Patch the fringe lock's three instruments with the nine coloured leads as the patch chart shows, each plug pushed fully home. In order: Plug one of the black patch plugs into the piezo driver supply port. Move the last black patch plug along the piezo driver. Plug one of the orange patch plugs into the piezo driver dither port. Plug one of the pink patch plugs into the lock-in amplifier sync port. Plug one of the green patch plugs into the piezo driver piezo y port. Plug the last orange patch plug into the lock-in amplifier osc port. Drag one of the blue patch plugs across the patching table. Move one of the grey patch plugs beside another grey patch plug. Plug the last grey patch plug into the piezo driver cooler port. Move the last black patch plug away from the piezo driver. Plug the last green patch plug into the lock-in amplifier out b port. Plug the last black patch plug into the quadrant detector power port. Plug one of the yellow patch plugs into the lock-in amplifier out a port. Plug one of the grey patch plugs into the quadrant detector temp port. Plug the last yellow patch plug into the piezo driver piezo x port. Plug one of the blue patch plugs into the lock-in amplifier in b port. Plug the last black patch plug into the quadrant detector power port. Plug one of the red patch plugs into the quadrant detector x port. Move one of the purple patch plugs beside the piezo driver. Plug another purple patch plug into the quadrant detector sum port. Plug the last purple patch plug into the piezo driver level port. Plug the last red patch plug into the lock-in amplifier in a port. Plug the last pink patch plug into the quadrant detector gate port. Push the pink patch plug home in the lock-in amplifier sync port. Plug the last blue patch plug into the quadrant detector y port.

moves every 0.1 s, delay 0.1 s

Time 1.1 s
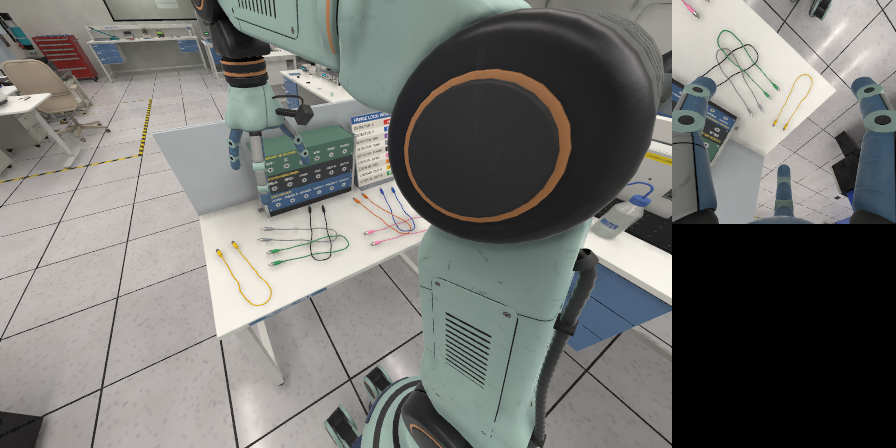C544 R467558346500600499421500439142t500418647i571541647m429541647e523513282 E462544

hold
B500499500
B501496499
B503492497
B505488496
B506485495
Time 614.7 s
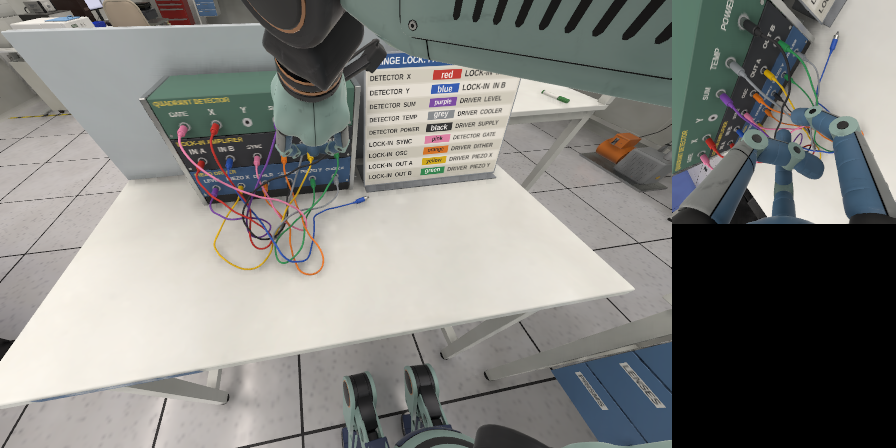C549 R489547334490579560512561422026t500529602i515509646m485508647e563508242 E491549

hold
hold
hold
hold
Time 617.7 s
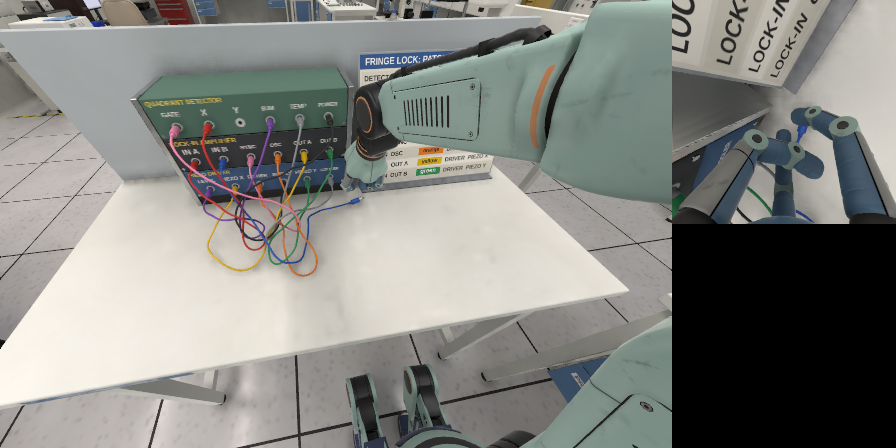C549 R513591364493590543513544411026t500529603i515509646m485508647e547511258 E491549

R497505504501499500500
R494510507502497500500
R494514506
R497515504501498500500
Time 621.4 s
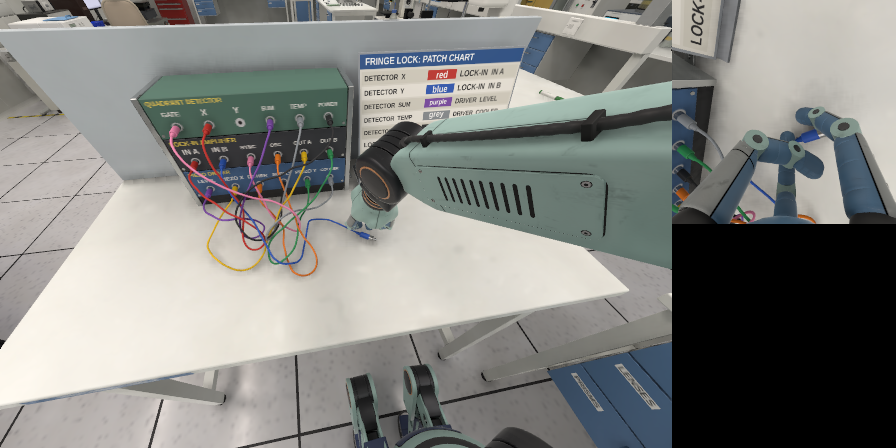C549 R516593338501589545494545411032t500529602i517513649m483514648e556507239 E491549

R495486497494520502500
R497496499497512501500
hold
hold
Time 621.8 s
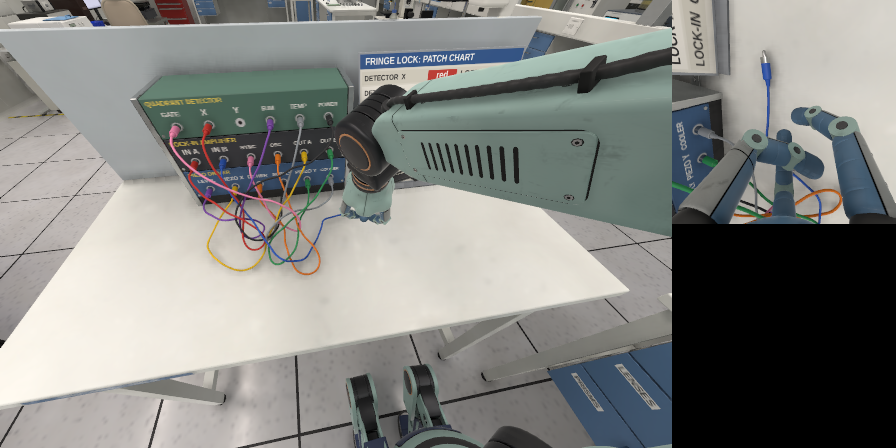C549 R515590337508592539477540411026t500529602i515509647m485509647e555507242 E491549

hold
R498499498498510501500
R496498496496521502500
R493498496496529501500
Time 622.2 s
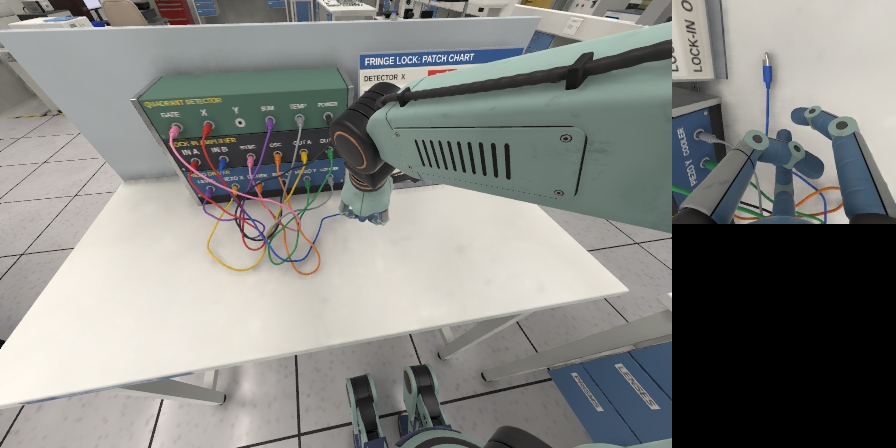C549 R515589336512593535463537415026t500529602i515509647m485509647e554508244 E491549

R492500496497534499500
R492501496499535498500
R492501495501535497500
R493501495504535495500
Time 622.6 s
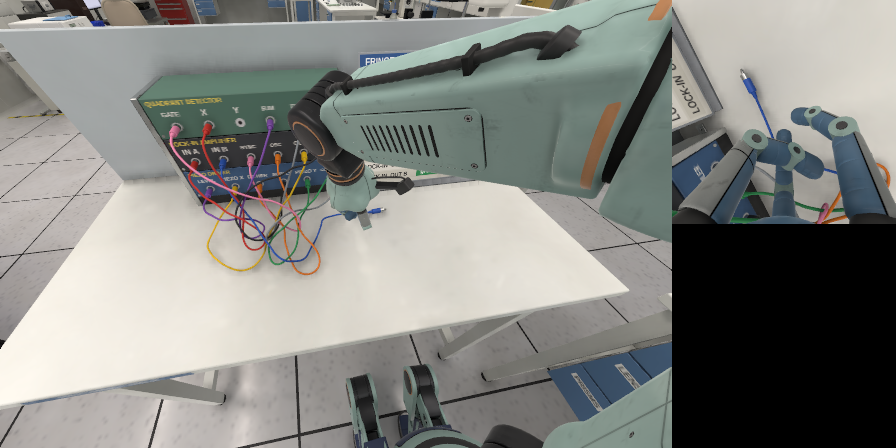C549 R512589333530593523427537443026t500529603i515509647m485509647e547510254 E491549

R492502496506535493500
R493502496507533493500
R493502496508531493500
R495501497508524494500
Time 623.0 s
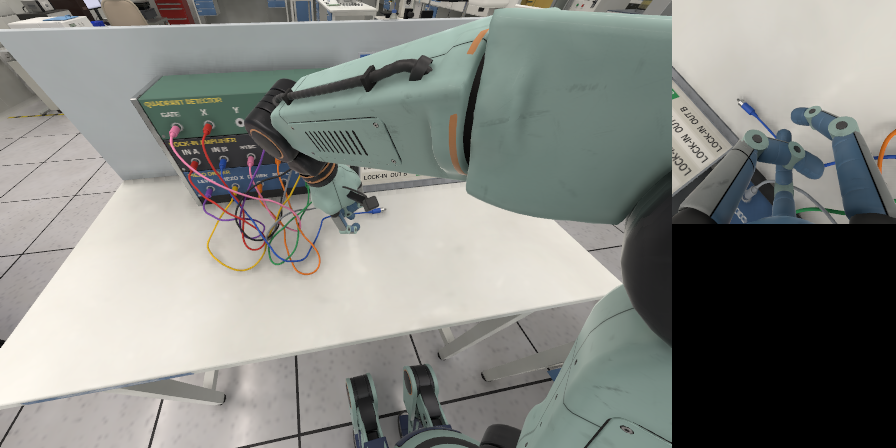C549 R509589331548587513414549489026t500529602i515509647m485509647e538514263 E491549

R496501498507516495500
R499501498504509497500
R500500499
R500500500
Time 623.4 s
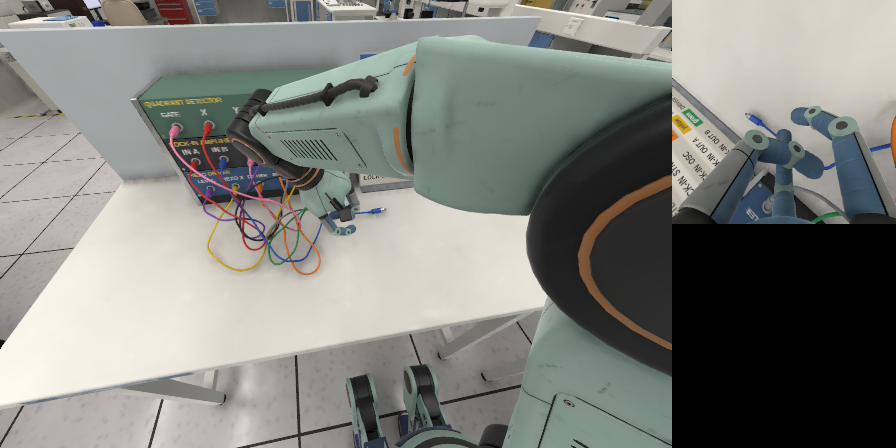C549 R509589330554583511416554506026t500529603i515509647m485509647e535515265 E491549

hold
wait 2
R506503508500495498500
R512506516500490496500
R516508520499487494500
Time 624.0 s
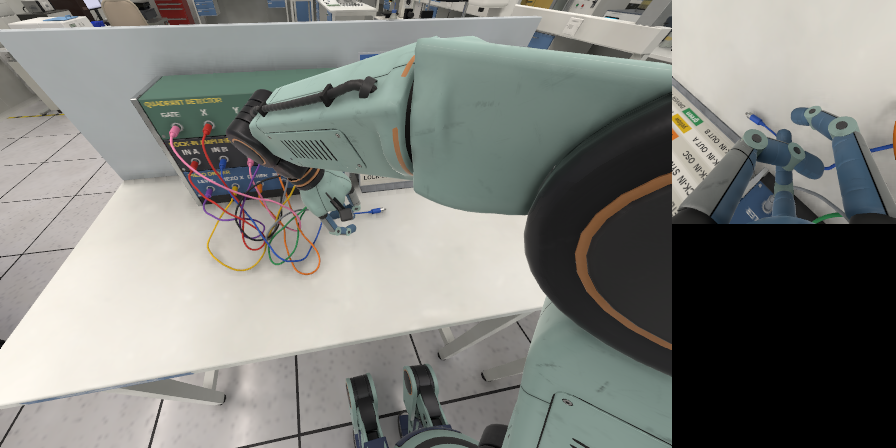C549 R510590333555582513417555502026t500529603i515509647m485509647e535515266 E491549

R517509521499486493500
R517509523499485492500
R517510523499484492500
R517511522498484492500
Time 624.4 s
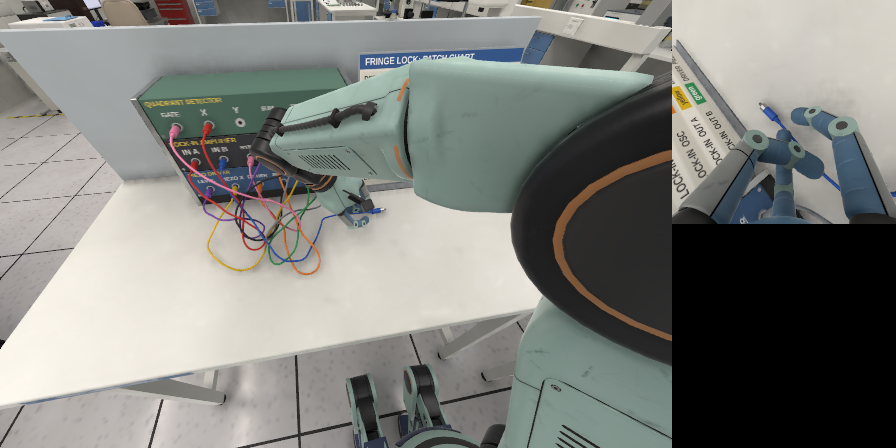C549 R518594343560577524425564483026t500529602i515509647m485509647e535516267 E491549

R516512520498486493500
R510514513499491496500
R506516506500496498500
R502510502
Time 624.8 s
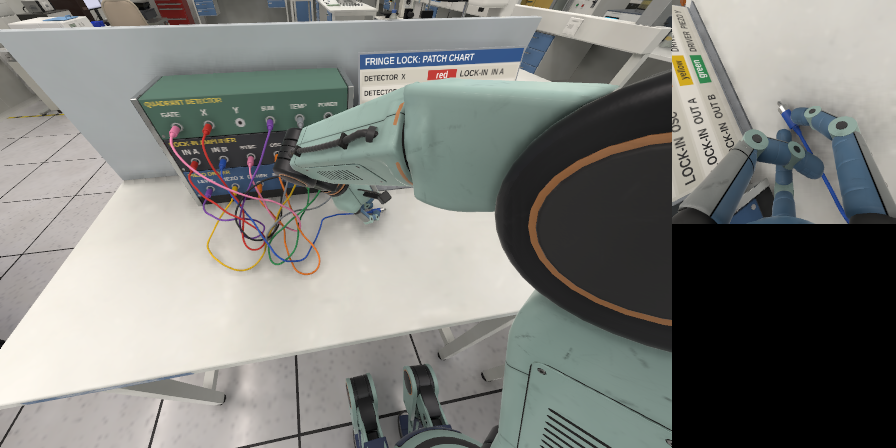C549 R523600350561573532434569470026t500529603i515509647m485509647e535517269 E491549

hold
Ri502506502m499504502
Ri503509502m498507502
Ri504512503m498509503
R500504500i504515503m497511503
R500505500i505516504m496512503
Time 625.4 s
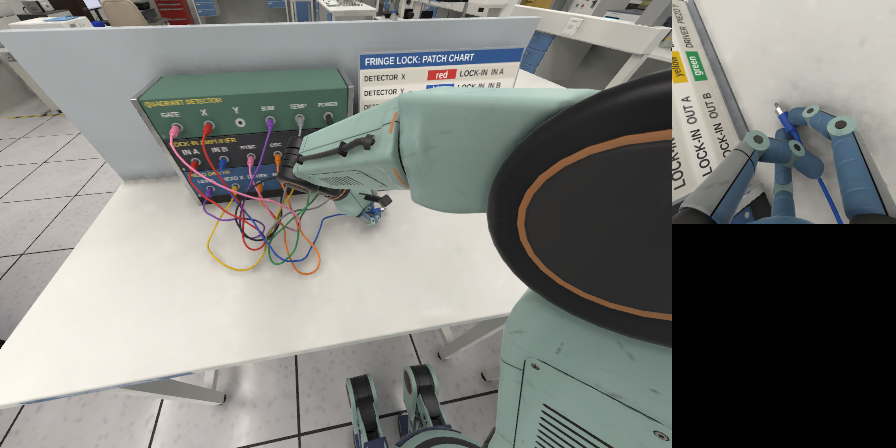C549 R524601351561572533435569470024t500529602i514507646m486507646e535517270 E491549

Ri505518504m495513503
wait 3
Ri491495499m509495499
Ri484491491m516491491
hold
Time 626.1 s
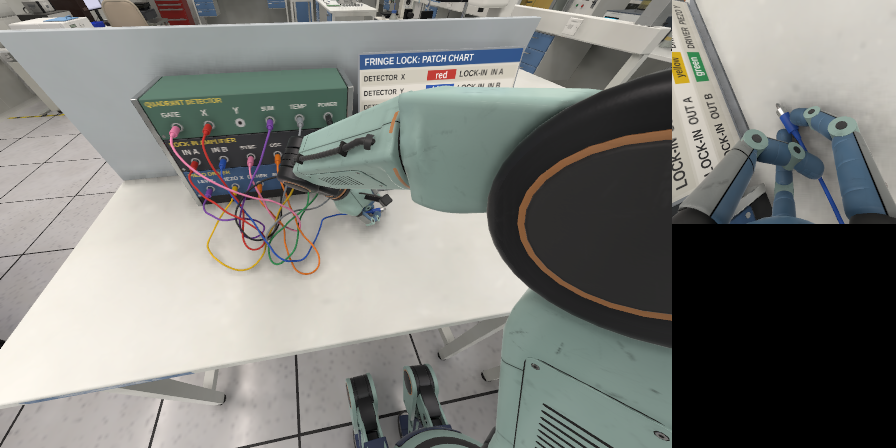C549 R524601351561572533435569469022t500529602i513505646m487506646e535517270 E491549

Ri488497493m512497493
Rm511501495
hold
Ri489499495
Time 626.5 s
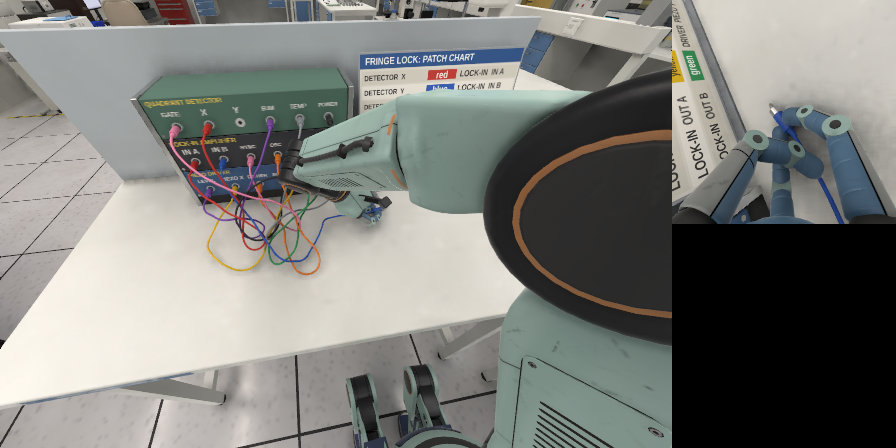C549 R524602350561572532435569469019t500529603i511500644m488502644e535517270 E491549

hold
hold
Rt500499498i481497489m518495489
hold
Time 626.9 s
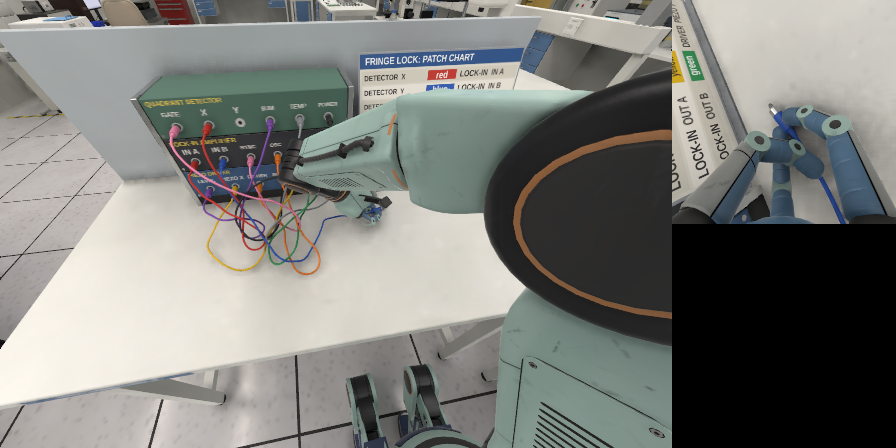C549 R524602350561572532434569470019t500529602i511500644m488502644e535517270 E491549

hold
Ri482498490m517496490
Rt500500501
Rt500501502m517497491
hold
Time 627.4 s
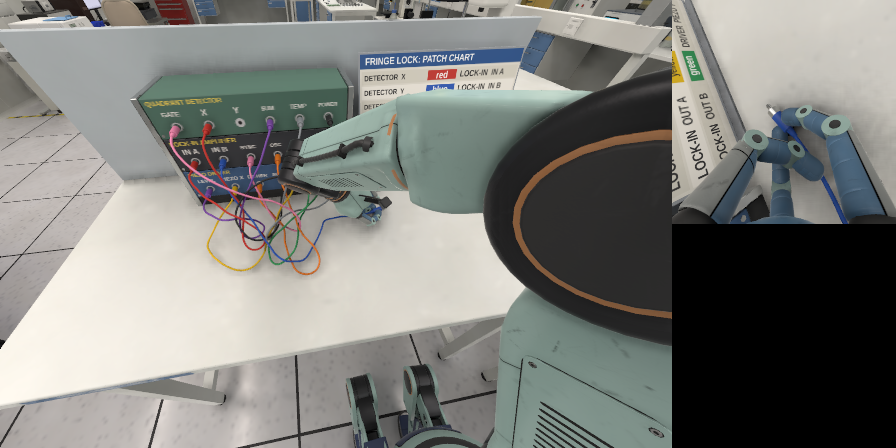C549 R524602350561572532434569469017t500528601i511499643m489501643e535517270 E491549

hold
hold
hold
R500499498
R500497496
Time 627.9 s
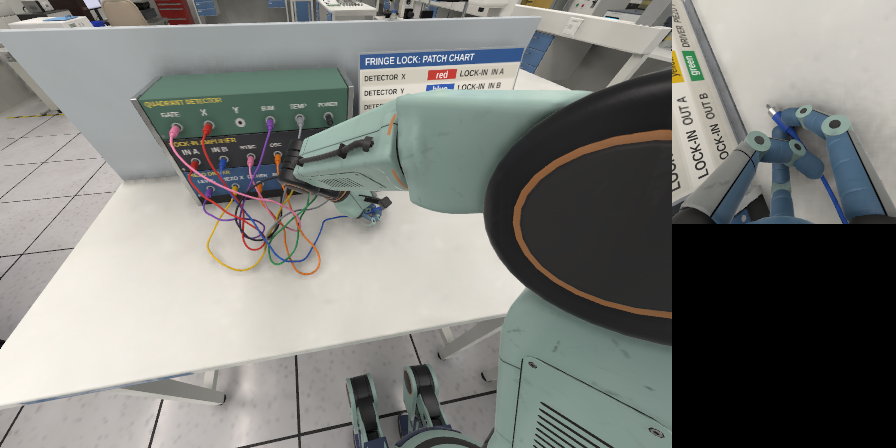C549 R524602350561572532434569469018t500529602i511499643m489501643e535517270 E491549

R501495495
R501493494
R501492492
R500489489500498500500
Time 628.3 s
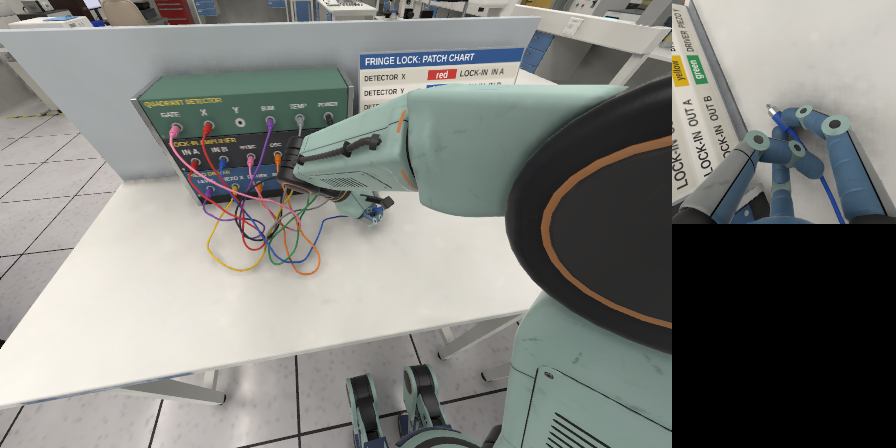C549 R524599347561572533434569469018t500529602i511499643m489501643e537516267 E491549

R500479481499493500500
R498469475498488499500
R495464473498483499500
R490464475498480500500
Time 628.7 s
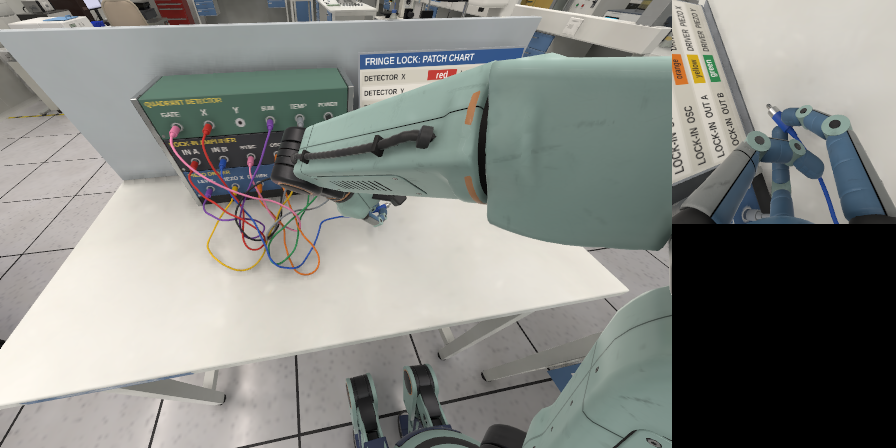C549 R523587338555572541441569458018t500529603i511499643m489501643e546510255 E491549

R485464479498477501500
R480466483497474501500
R477467486498473501500
R476469488499473500500
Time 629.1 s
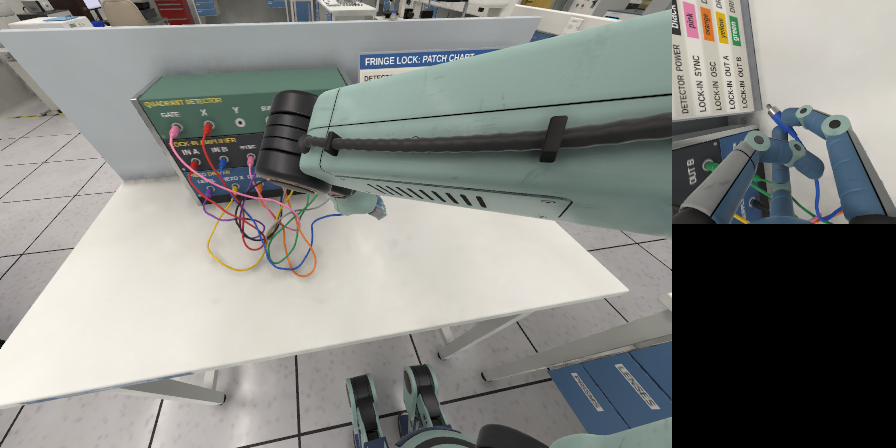C549 R514572331535574557461567437018t500529602i511499643m489501643e560508243 E491549

R475470490500473500500
R474471491501473500500
R471472493500473500500
R467475495499473500500
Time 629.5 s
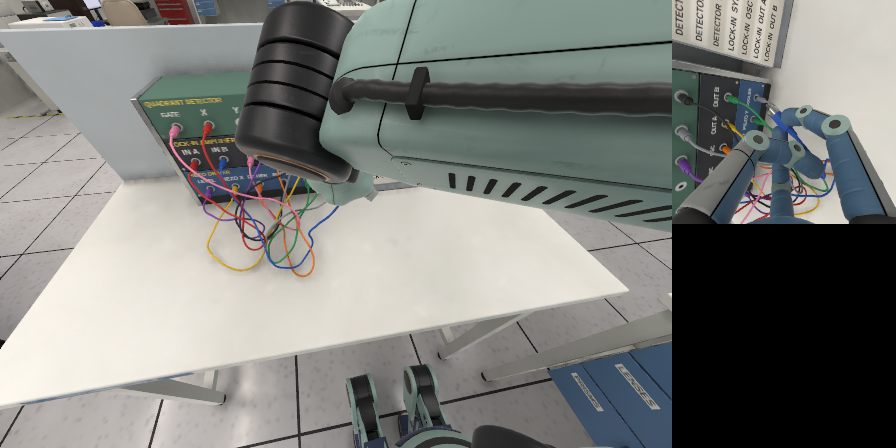C549 R501559327510574566490567426018t500529603i511499643m489501643e569508240 E491549

R463479498498473500500
R461481501498474500500
R460483502499475501500
R459484503500475502500
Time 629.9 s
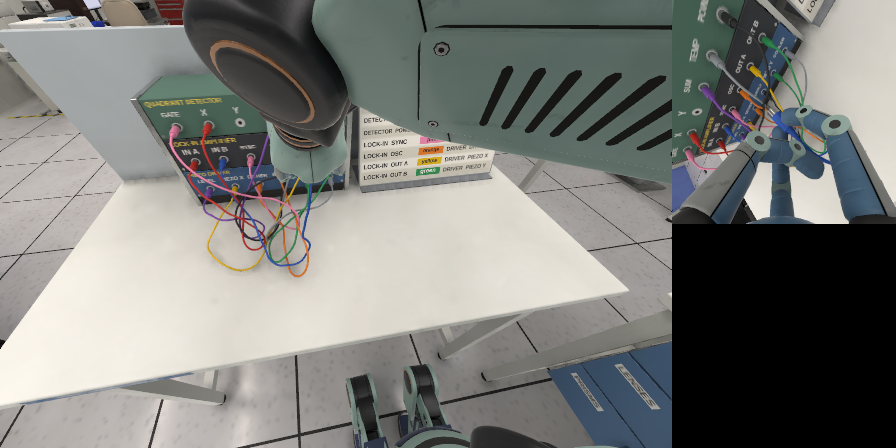C549 R484550326485576563519565427018t500529602i511499643m489501643e568508241 E491549

R459487504502477502500
R458490505503480502500
R457493506503483502500
R457497509502486502500
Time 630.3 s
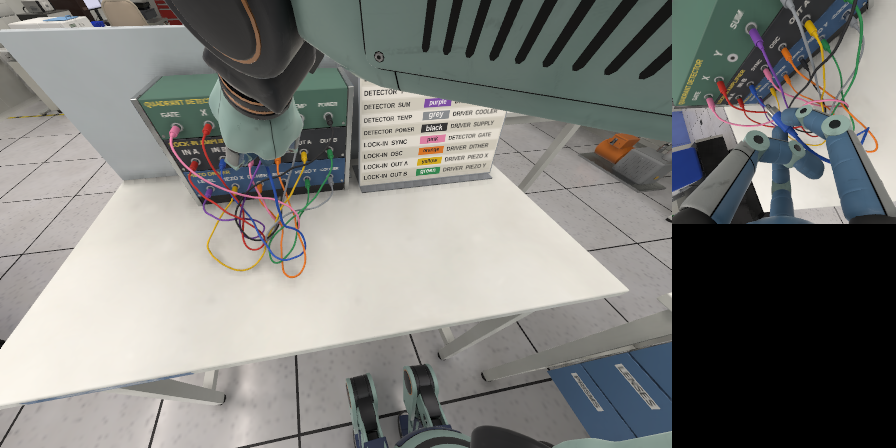C549 R465545328465574558539568438018t500529602i511499643m489501643e561508245 E491549

R456501512501491501500
R459503515
R473506520499508500500
R489507525499519500500
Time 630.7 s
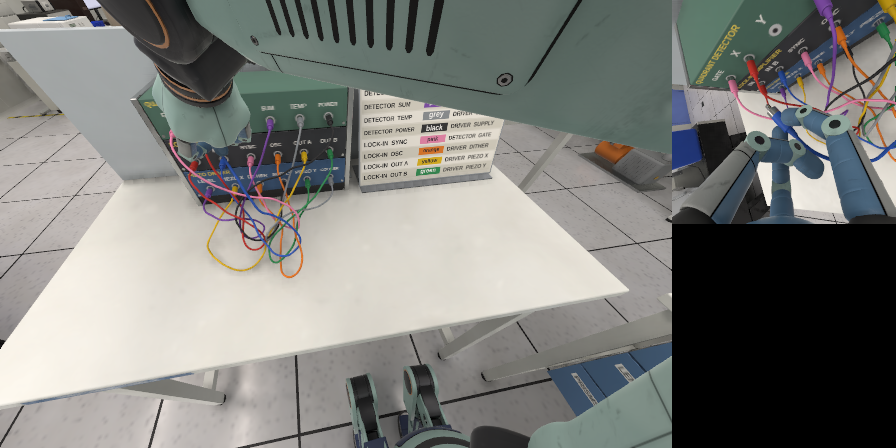C549 R449547336465574558539567437018t500529602i511499643m489501643e546510253 E491549

R501508527500524501500
R507509527502526501500
R508508525502523501500
R505507520501517500500
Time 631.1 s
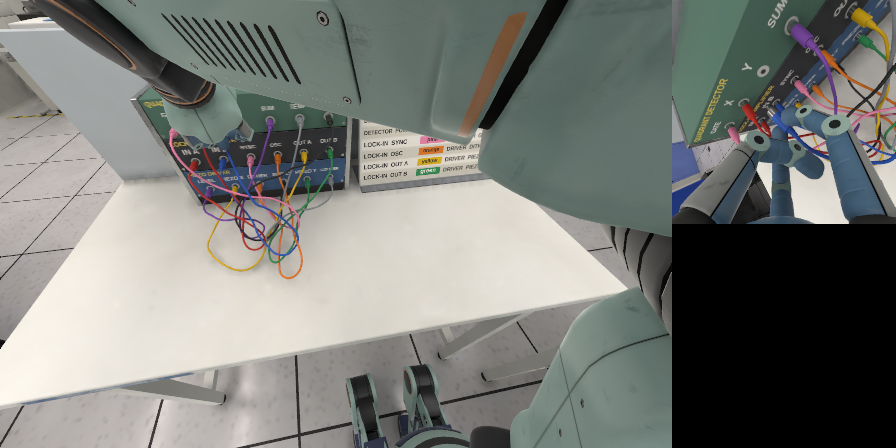C549 R451550346484573567517568429018t500529602i511499643m489501643e535513259 E491549

R503504511501510500500
hold
hold
R500500500
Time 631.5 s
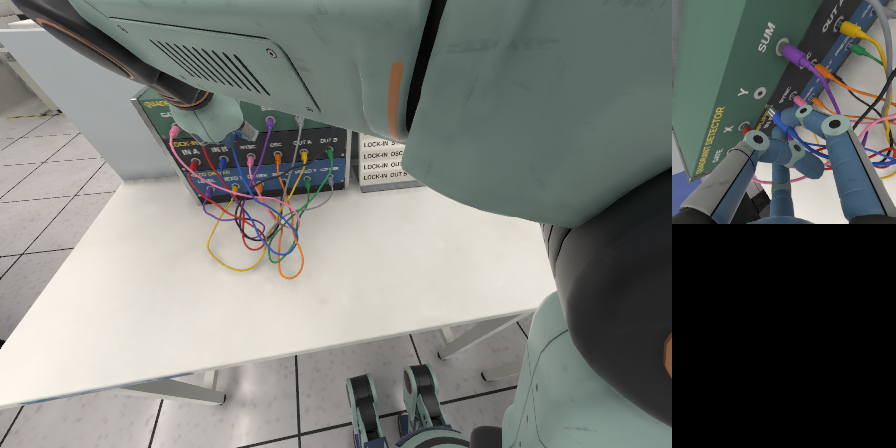C549 R452551349490572568510569428018t500529603i511499643m489501643e532514261 E491549

hold
hold
R500501505495499499500
R500501509491498498500
R500502512492497498500
